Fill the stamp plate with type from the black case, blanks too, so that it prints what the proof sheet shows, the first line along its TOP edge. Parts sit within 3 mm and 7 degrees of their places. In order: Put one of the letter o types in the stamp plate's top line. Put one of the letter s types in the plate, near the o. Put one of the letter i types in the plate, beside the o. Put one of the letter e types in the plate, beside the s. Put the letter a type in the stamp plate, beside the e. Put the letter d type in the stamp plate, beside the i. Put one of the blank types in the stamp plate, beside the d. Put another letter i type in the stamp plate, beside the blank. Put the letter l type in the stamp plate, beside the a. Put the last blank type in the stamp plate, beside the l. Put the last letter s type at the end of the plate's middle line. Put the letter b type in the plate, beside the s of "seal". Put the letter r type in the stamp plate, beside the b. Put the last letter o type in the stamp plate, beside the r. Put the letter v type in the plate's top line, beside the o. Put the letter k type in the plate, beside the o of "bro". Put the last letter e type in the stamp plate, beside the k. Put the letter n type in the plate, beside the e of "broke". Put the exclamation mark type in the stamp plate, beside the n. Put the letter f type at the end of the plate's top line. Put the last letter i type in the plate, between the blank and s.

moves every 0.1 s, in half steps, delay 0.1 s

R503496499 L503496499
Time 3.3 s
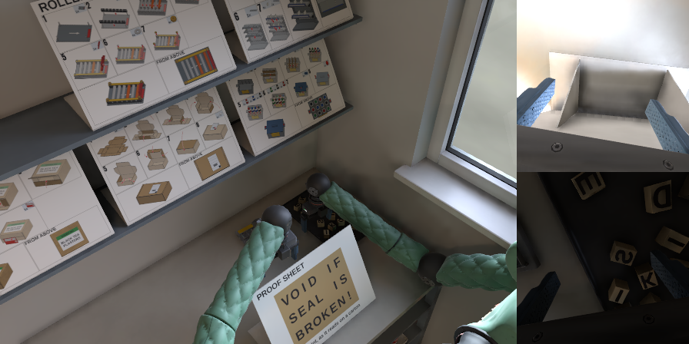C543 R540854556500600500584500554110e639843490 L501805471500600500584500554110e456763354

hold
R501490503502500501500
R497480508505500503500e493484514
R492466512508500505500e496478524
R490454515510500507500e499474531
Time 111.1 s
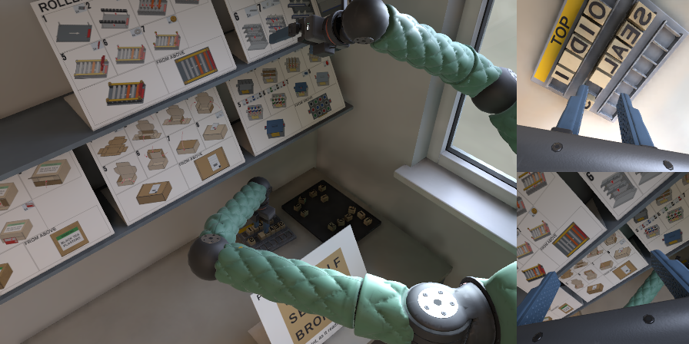C543 R513627495438551560578546542110e646668500 L488843545500600500584500446036e461737429

L587494578500402500500e556520598
L583498587500400500500e568522606
L582506592500396500500e577528607
L577514593500398500500e583534604
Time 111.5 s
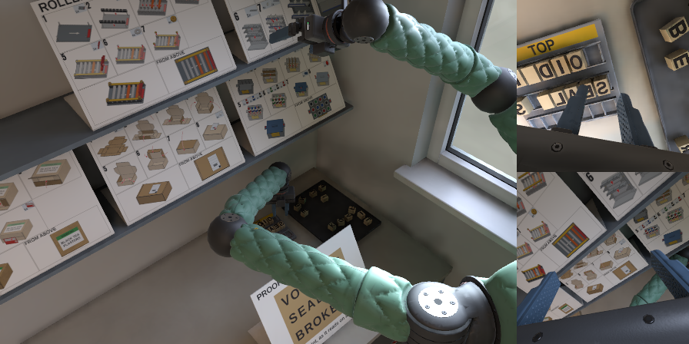C543 R513627496438551560578546542110e646668499 L507843563500600500599500517036e471739447

L571518591502404501500e588538601
L556520573502422501500e579536579
L544522555502440501500e571536566
L524516532502462501500e551530545
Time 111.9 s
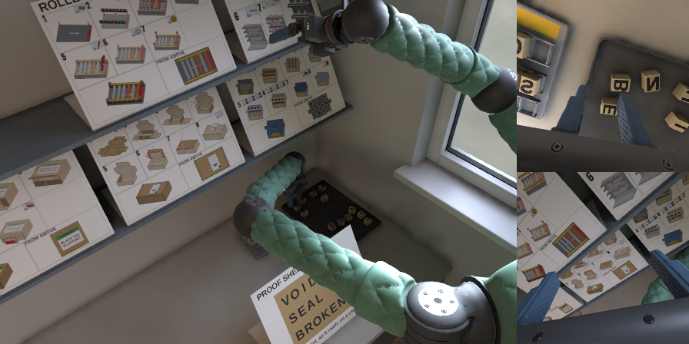C543 R513627496438551560578546542110e646668499 L520848581500600499568501573036e486744466

L514510515503480500500
L503502502
hold
hold
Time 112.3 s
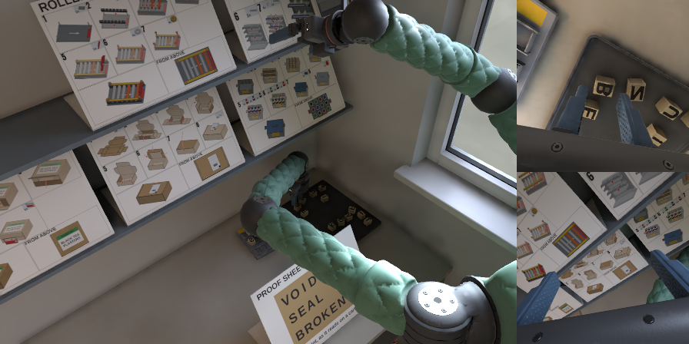C543 R513627495438551560578546542110e645668499 L522850585500600500558500581036e491746470

hold
L504510501
L503524502
L503530500
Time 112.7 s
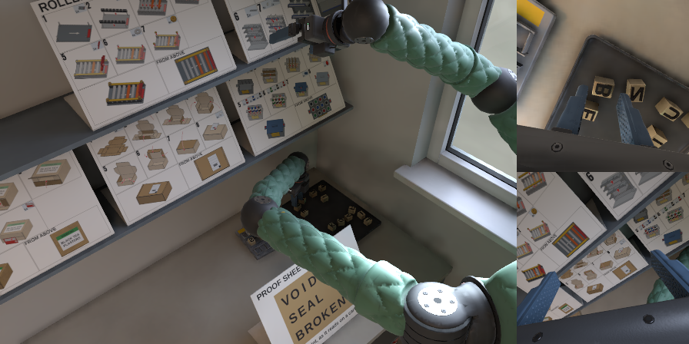C543 R513627496438551560578546542110e646668499 L523852585500600500558500581036e492747471

L501528498
L500520497
L502510497500502500464
L502502497
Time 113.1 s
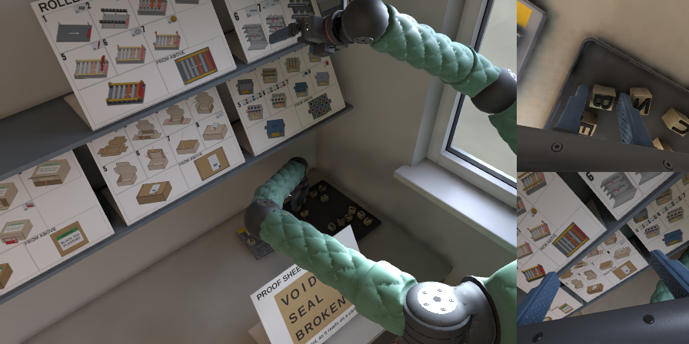C543 R513628496438551560578546542110e645668499 L522858585500600500558500581036e493751471

hold
hold
hold
hold
hold
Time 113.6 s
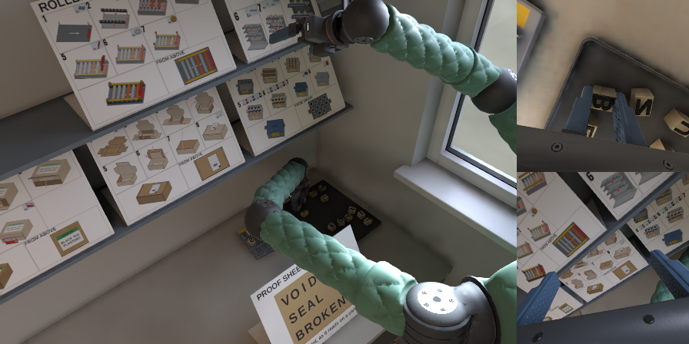C543 R513627496438551560578546542110e645668499 L522859585500600500559500581025e494751471

L502486497
L502474497
L502458497e509490511
L502448497499502502500
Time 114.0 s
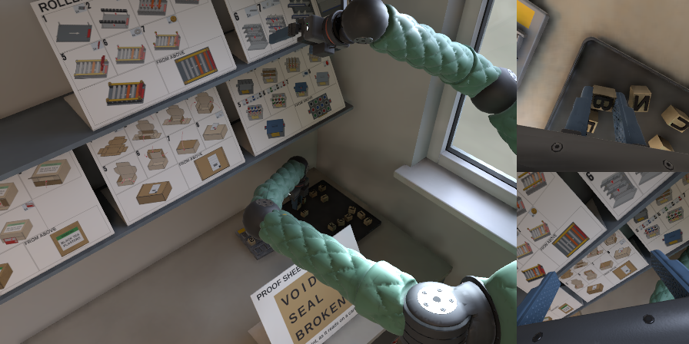C543 R513628496438551560578546542110e645668499 L522856585500600500559500581025e493750471

L500440493499510502500
L500444483500524500500
L495456469500542500500
L489468456500560500500e480492483
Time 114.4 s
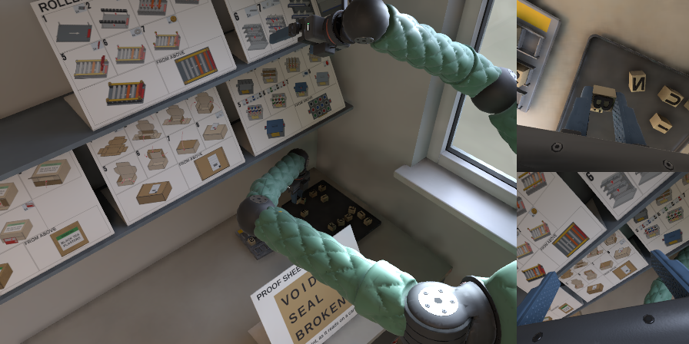C543 R513627496438551560578546542110e645668499 L522846583500600500566500575025e489744469

L487482445498578499500e476494476
L485492438498588499500e473502472
L484496435500594500500e471506465
L484496435500596500500e472504466
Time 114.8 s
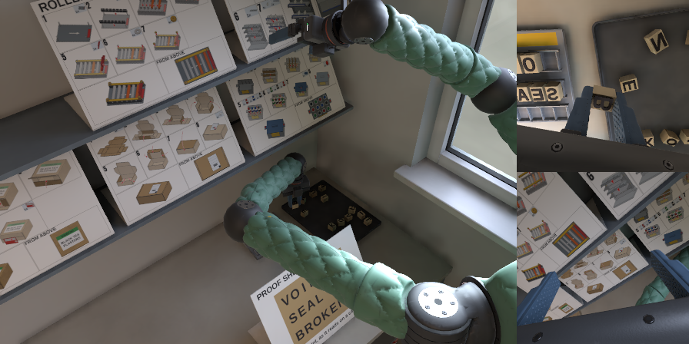C543 R513628495438551560578546542110e645668499 L518842571500600500597500523025e481740460

L484500435499596502500e474504465
L486504436499592502500e477510467
L486506439500588500500e478508468
L485512441498584499500e482508473
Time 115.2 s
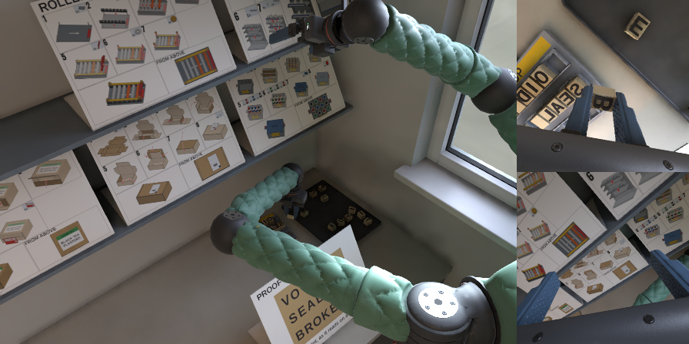C543 R513627496438551560578546542110e646668499 L515843558500600500589501454025e472739449

L488514450498570499500
L494512464500552500500
L496508478500532500500
L501506488499516502500
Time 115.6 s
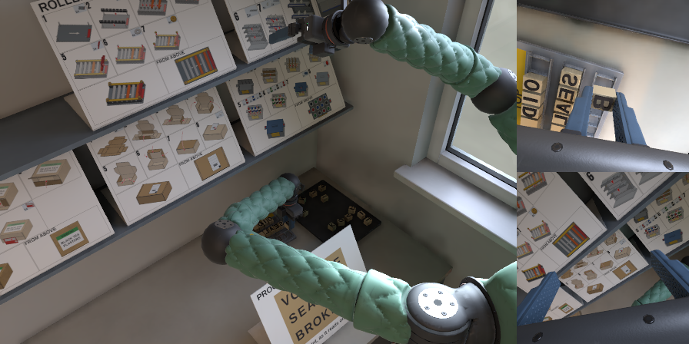C543 R513627496438551560578546542110e646668499 L512847549500600500559500419025e468739442

hold
hold
hold
L502496497
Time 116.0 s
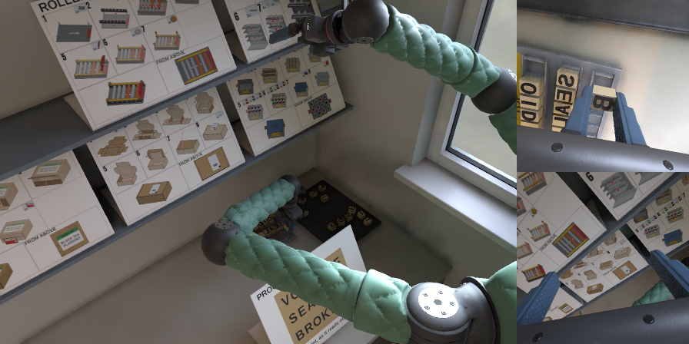C543 R513627496438551560578546542110e646668499 L512847548500600499555500417025e467739441

hold
hold
L501496498
hold
L502496497
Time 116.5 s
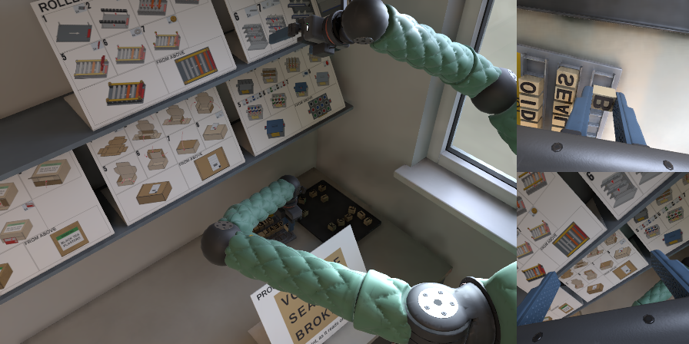C543 R513627495438551560578546542110e646668499 L512847548500600500556500417025e467739441

L502496497
hold
hold
L503508500
L503520502500502500500
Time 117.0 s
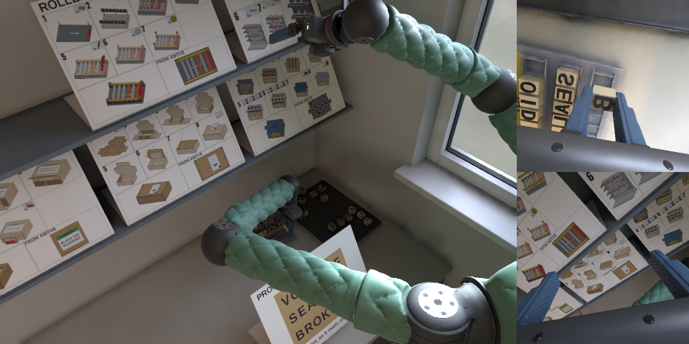C543 R513627496438551560578546542110e646668499 L512847548500600500556500417025e467739441

L503528502
L501528498e515520520
L501524496e513518516
L501516498e511516512
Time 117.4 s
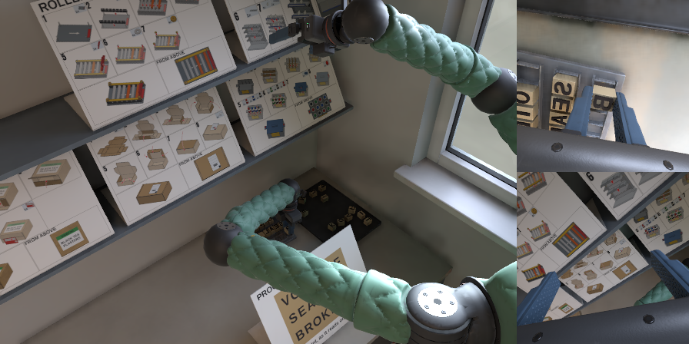C543 R513627496438551560578546542110e646668499 L512854548500600499555499416025e469742443

L504510498e511512515
L502504497502500501511e510510514
L501500498e509512511
hold
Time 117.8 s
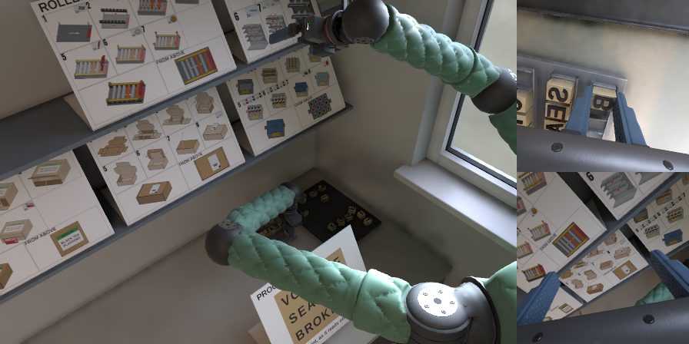C543 R513627496438551560578546542110e646668499 L512857548500600500555500416025e469743444

hold
hold
hold
hold
L502486497
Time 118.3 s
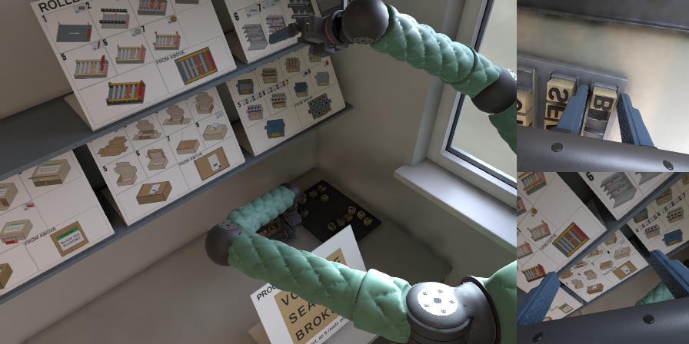C543 R513628496438551560578546542110e646668499 L512857548500600500555500416036e469743443

L504476498
L507462497500504500500
L512454496500508500500
L527450492500522500500
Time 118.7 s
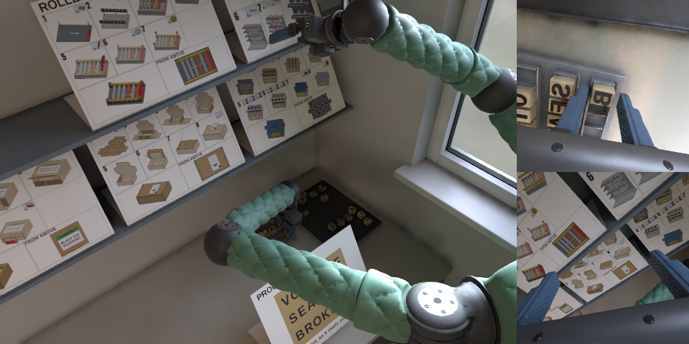C543 R513627496438551560578546542110e646668499 L512853548500600500554500416036e468741442

L548452487500538500500
L573460480500558500500e511490520
L592470476500574500500e517492529
L600488475499582502500e524502539
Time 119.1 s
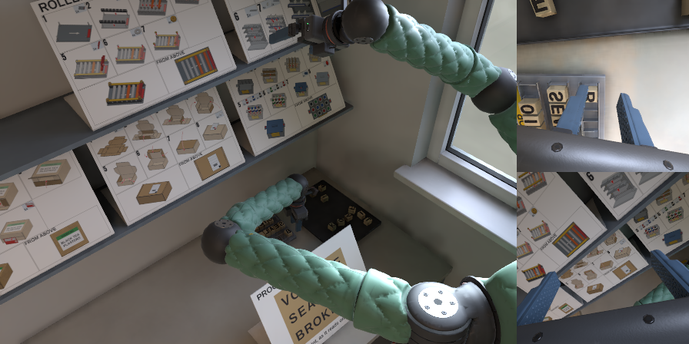C543 R513627496438551560578546542110e646668499 L521844546500600501529501404036e468738442

L602504473497584500500e530510545
L602514473498584499500e531510546
L595520476500580500500
L580524480500566500500
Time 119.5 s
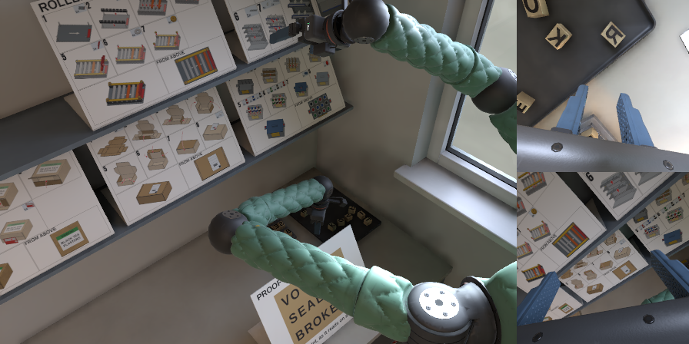C543 R513627496438551560578546542110e646668499 L542844541500600500468500405036e472737449

L559522482500548500500
L538518487501530498500
L520512492500514500500
L508504496500504500500
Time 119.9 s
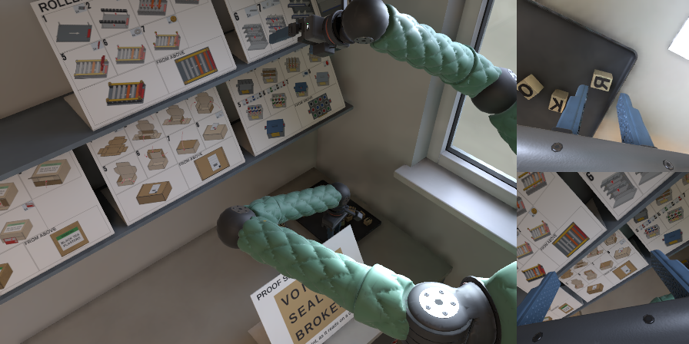C543 R513627496438551560578546542110e645668499 L555849538500600500435500424036e476740455

hold
L501496498500500500500
hold
L504498498
L504510498
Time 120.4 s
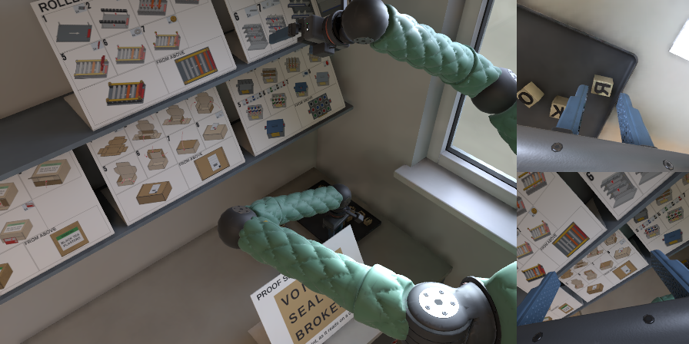C543 R513627496438551560578546542110e646668499 L556850537500600500433500425036e477740455

L503522500500502500500
L503528500
L501528498e514516515
L501522498e510516510
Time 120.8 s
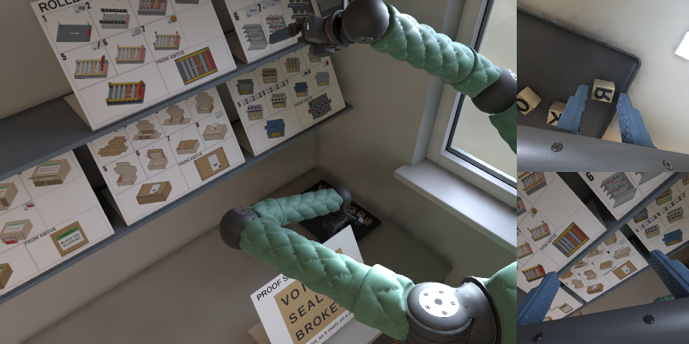C543 R513627496438551560578546542110e646668499 L556855538500600500433500426036e478743456

L501510498500500500464e509512508
L502504497
hold
hold
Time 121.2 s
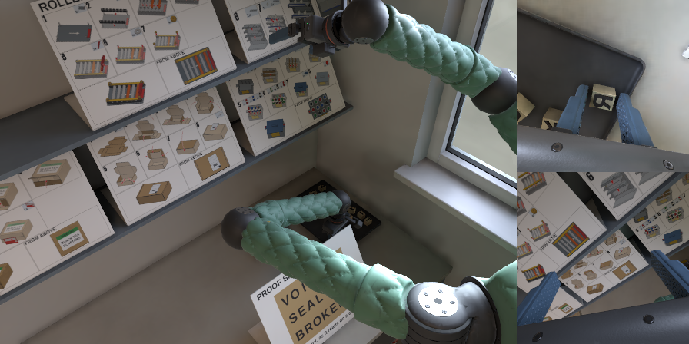C543 R513628496438551560578546542110e645668499 L556858538500600500433500426035e479743457

hold
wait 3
L504486498
L502476497
L501460498
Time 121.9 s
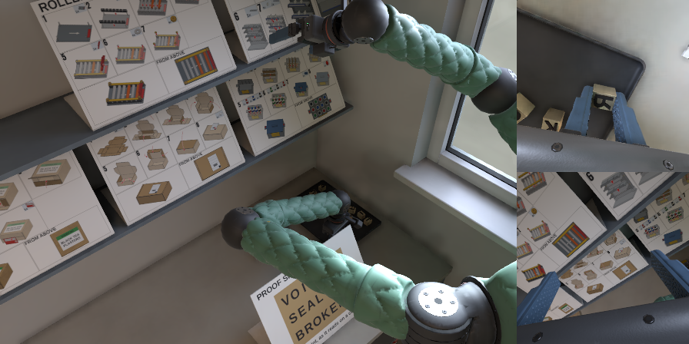C543 R513628496438551560578546542110e645668499 L556858538500600500433500426025e479743457

L500450497500498500500
L487446501500488500500
L471446504500474500500
L442456506500454500500e479488474
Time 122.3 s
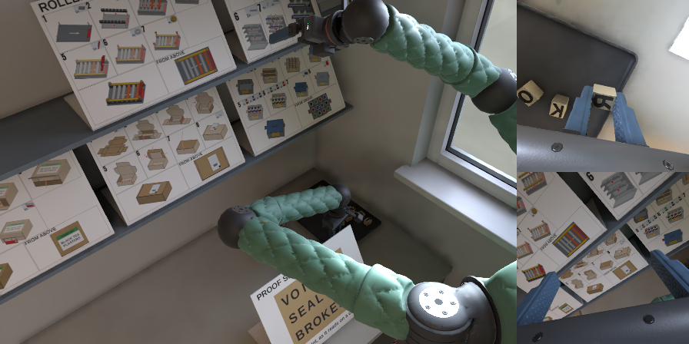C543 R513627496438551560578546542110e645668499 L555849538500600500435500424025e476739454

L415470509500434500500e475492466
L392484515500416500500e473500459
L381498517500406500500e476506461
L379508516499406502500e481510467
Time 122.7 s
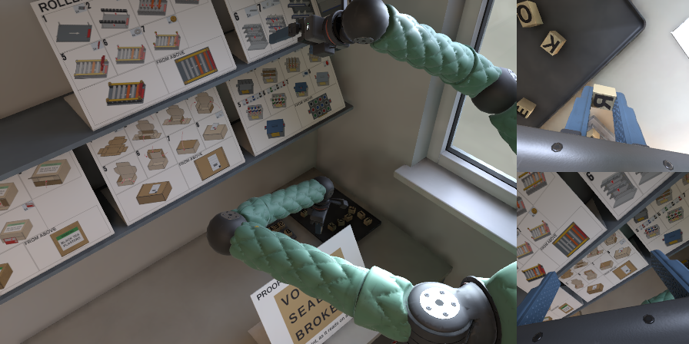C543 R513627495438551560578546542110e645668499 L537842540501600500477500403025e470736446

L385512515499410502500e487516474
L409514512500426503500e495518489
L428514509502442501500e500516497
L458508505502464501500
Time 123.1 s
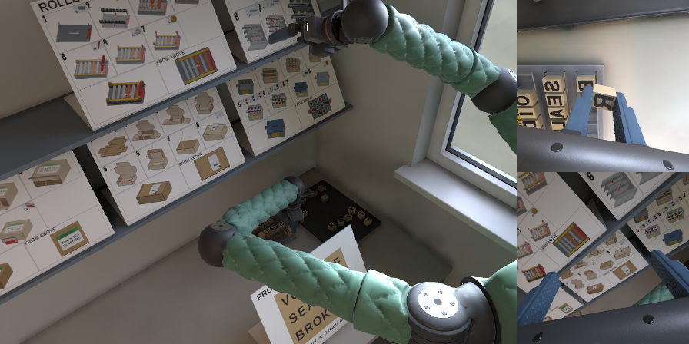C543 R513627496438551560578546542110e646668499 L513846544500600500540499408025e465738438

L480502501500484500500
L496500499500494500500
hold
hold
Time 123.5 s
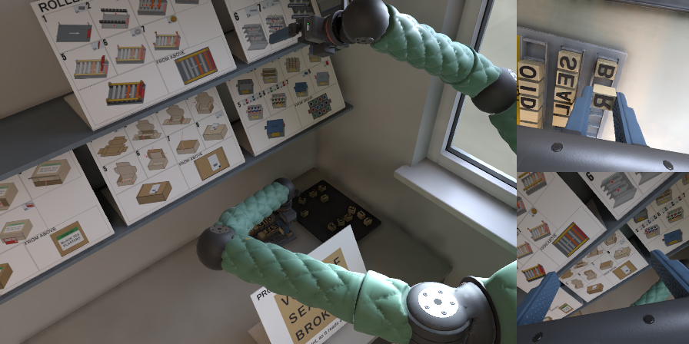C543 R513627496438551560578546542110e646668499 L507848545501600500556500417025e465739437

L501508498
L501520498
L503526500
L503526500
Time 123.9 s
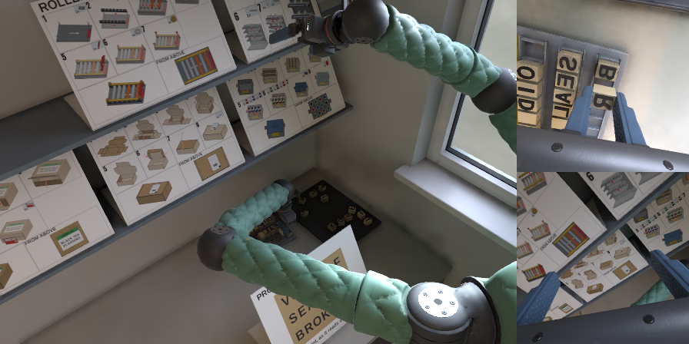C543 R513627496438551560578546542110e646668499 L506850545500600500556500417025e465740437

L504522498
L502516497
L502508497
L502504497500500500511
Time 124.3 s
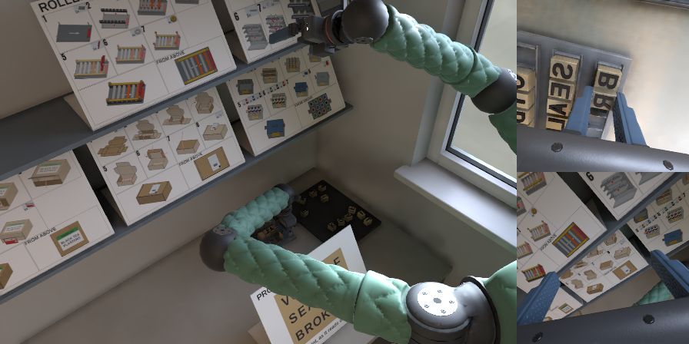C543 R513628496438551560578546542110e646668499 L507855545500600500556500417025e466742439

hold
hold
hold
hold
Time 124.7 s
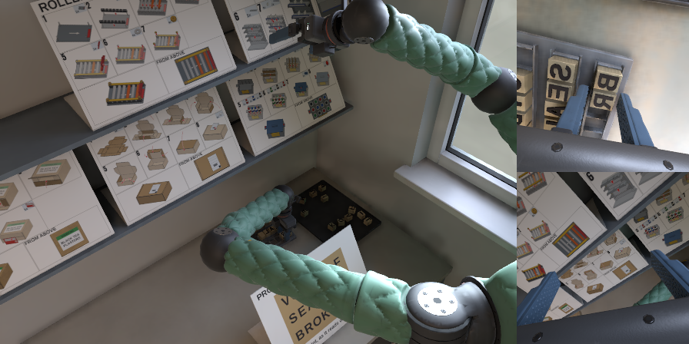C543 R513627496438551560578546542110e646668499 L507856545501600500556500417036e466743439

hold
L503488500
L504478498500500503500
L508464499500498503500
L514456500500492500500e505488511
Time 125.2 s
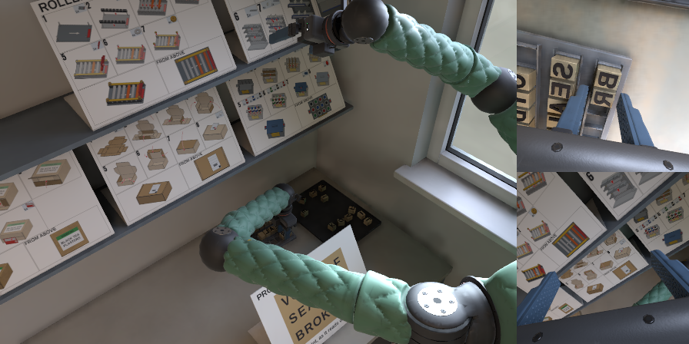C543 R513627496438551560578546542110e646668499 L507854545500600500556500417036e466742438

L536452508500480500500e511488522
L565452516500468500500e521492539
L597462526500452500500e535502558
L618472531500438500500e546508571
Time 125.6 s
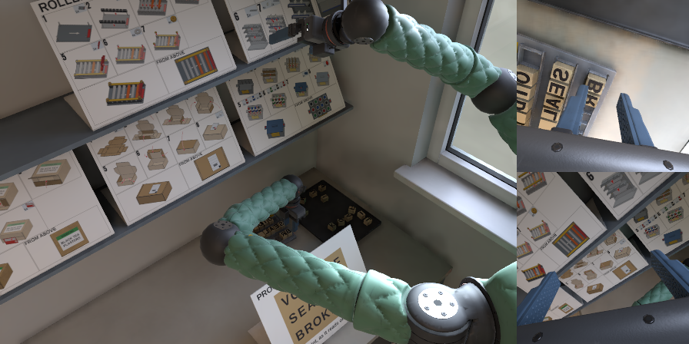C543 R513627495438551560578546542110e646668499 L516845548500600500570500428036e467738441

L635490533500430500500e558514584
L632504534500428500500
L632514534500430500500
L625520531500434500500e575534581
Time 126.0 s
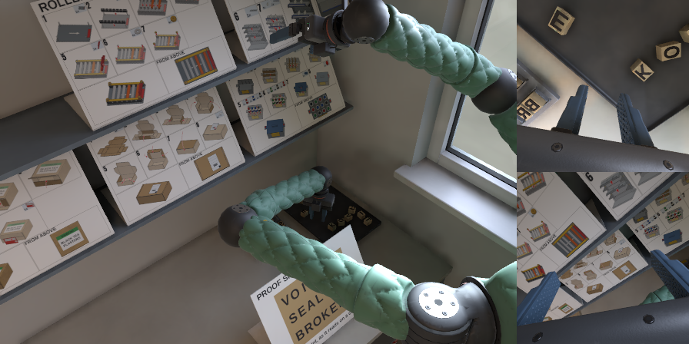C543 R513627496438551560578546542110e646668499 L544844555500600500596500472036e477739456

L602522525500446500500e565528565
L579520516501458498500
L545516509501474498500
L527510504502488501500
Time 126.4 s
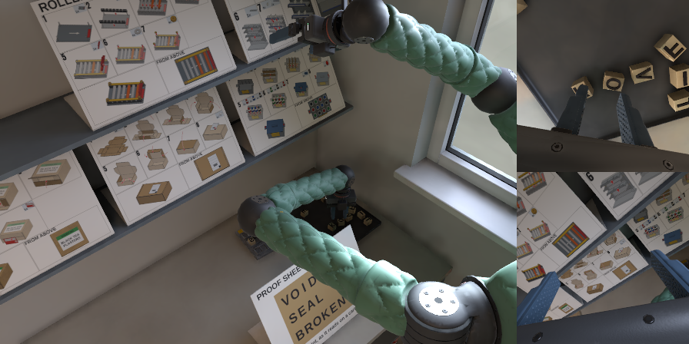C543 R513627496438551560578546542110e645668499 L564849561500600500600500509036e489744469

L507504500502496501500
hold
L501496498
hold
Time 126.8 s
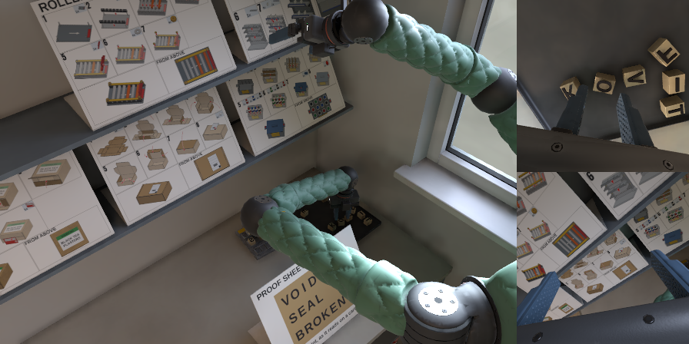C543 R513627495438551560578546542110e645668499 L565851561500600500599500512036e491746470

L504496498500500500497
L504498498
L502500497
L502504497
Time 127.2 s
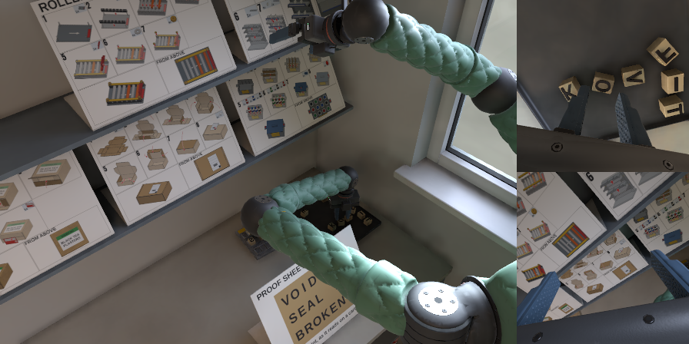C543 R513627496438551560578546542110e645668499 L566851561500600500599500512033e491746471

L501506498
L503510500
L504510498
L502510497
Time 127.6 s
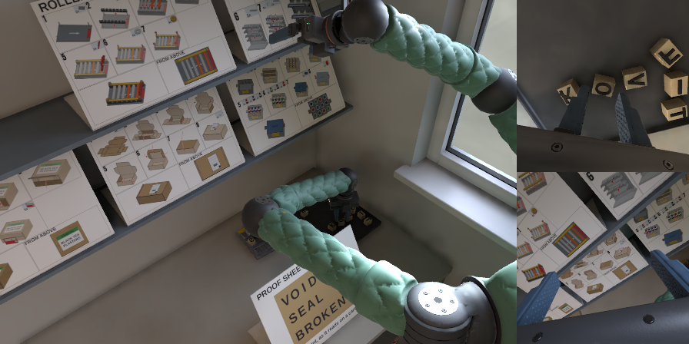C543 R513627496438551560578546542110e645668499 L566853561500600500599500512033e492747471

L501510498
L501510498
L502512497
L502510497
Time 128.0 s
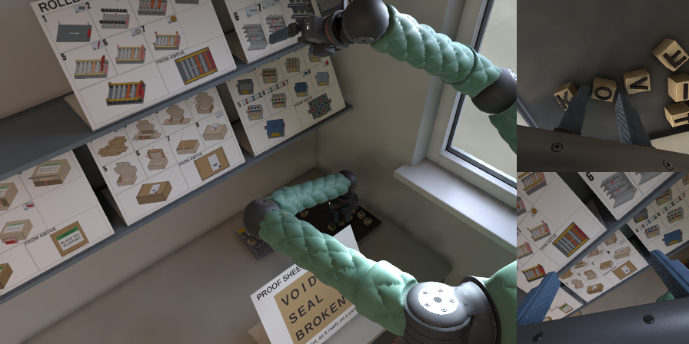C543 R513627496438551560578546542110e645668499 L565856561500600500599500512033e492749471

L504508498
L503504500
L501502498500500500467
hold
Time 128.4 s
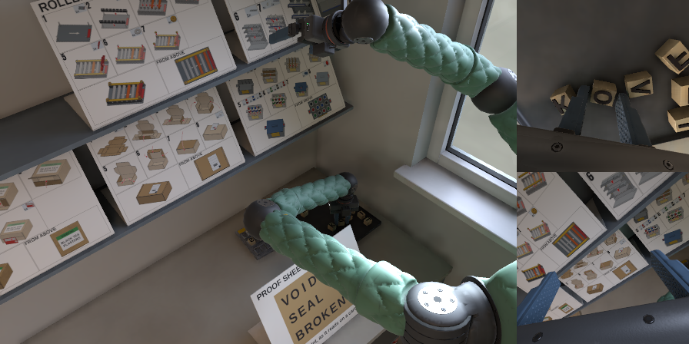C543 R513627496438551560578546542110e645668499 L566858561500600500599500512033e493751471

hold
hold
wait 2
L504488498e509498508
L502476497
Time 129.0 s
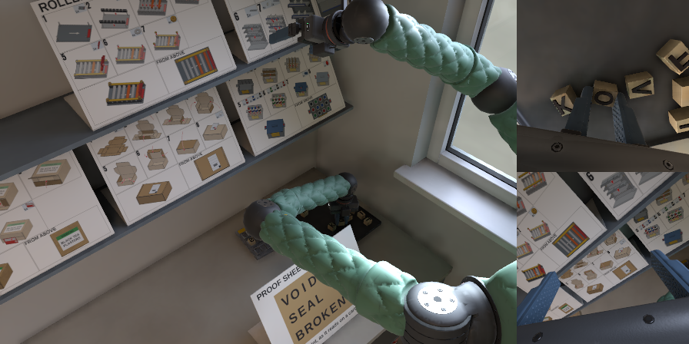C543 R513627496438551560578546542110e645668499 L565858561500600500599500512025e493751471

L501460498
L500448497500502500500
L487442494500508500500
L470448487500516500500
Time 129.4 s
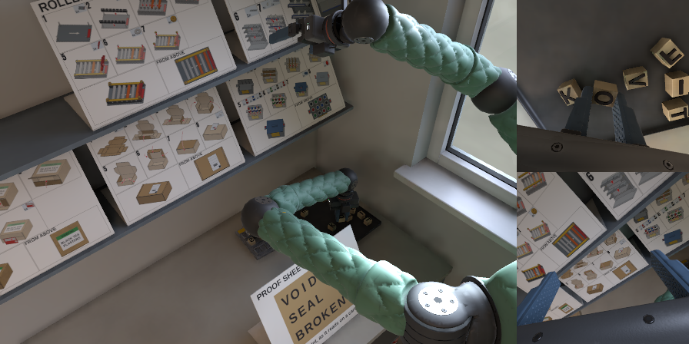C543 R513627496438551560578546542110e645668499 L565851561500600500599500512025e491747470

L442458479500530500500e467480470
L413468471499544502500e458480459
L390484462499554502500e448488442
L378494459500560500500e445496432
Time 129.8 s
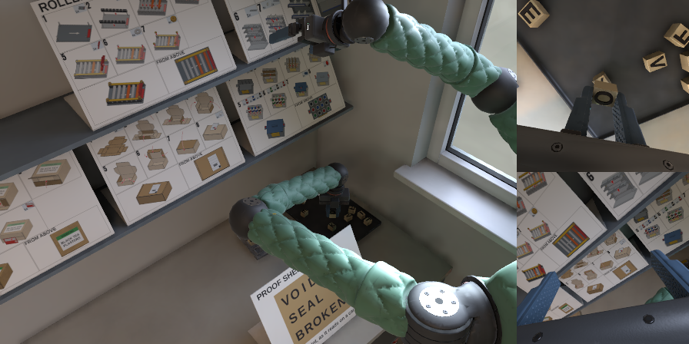C543 R513627496438551560578546542110e645668499 L553843557500600500599500490025e482740462

L369498457500564500500e447498429
L373502458499564502500e455500435
L372508457499564502500e460504435
L384512461499560502500e469506447
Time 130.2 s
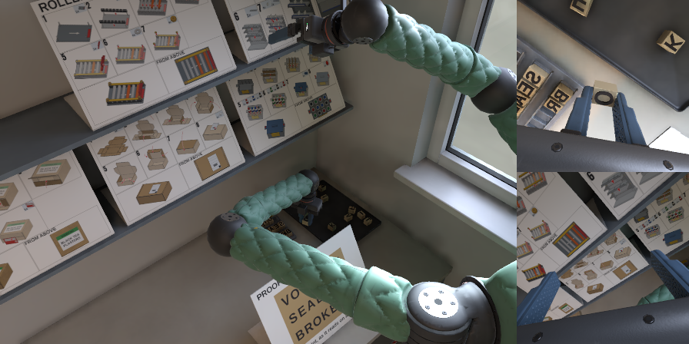C543 R513627495438551560578546542110e646668499 L525843548500600500584500446025e470738445

L404512467499548502500e479504461
L429512475500536500500
L454508485500522500500
L481506492500512500500
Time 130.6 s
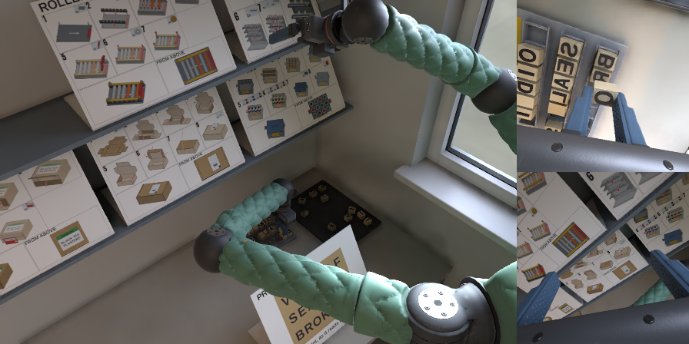C543 R513628496438551560578546542110e646668499 L505846542500600500562500422025e463738433

L497500498
hold
hold
hold
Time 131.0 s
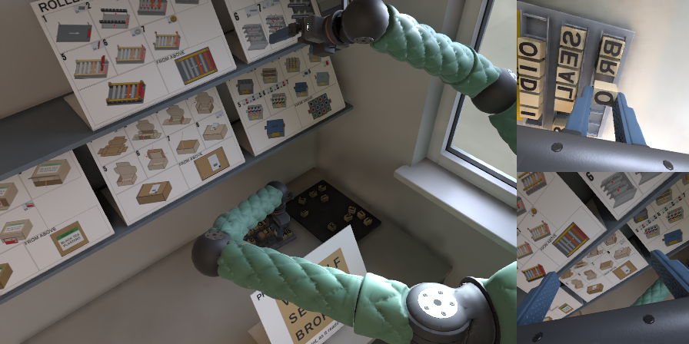C543 R513627496438551560578546542110e646668499 L501848541500600500555500417025e462738432

L501508498
L501520498
L501526498
L501524498
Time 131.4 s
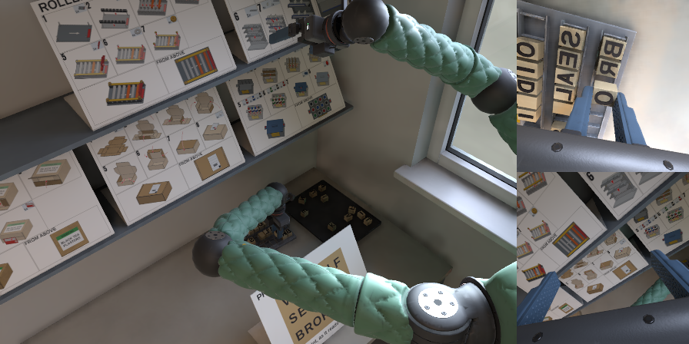C543 R513627495438551560578546542110e646668499 L500849541500600500555500417025e463739433

L504522498
L504516498502500501500
L504508498
L502506497500500500511
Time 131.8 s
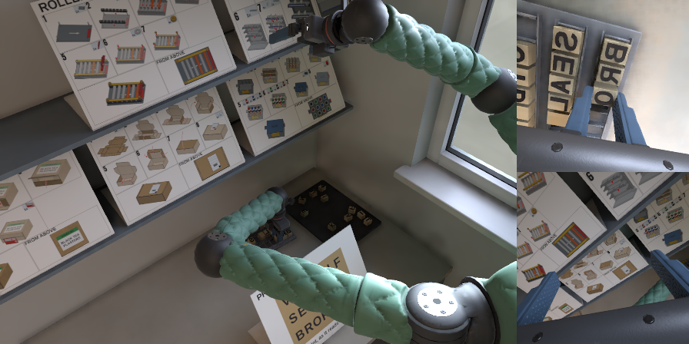C543 R513628496438551560578546542110e646668499 L500855541500600500555500417025e463742434

hold
hold
hold
hold
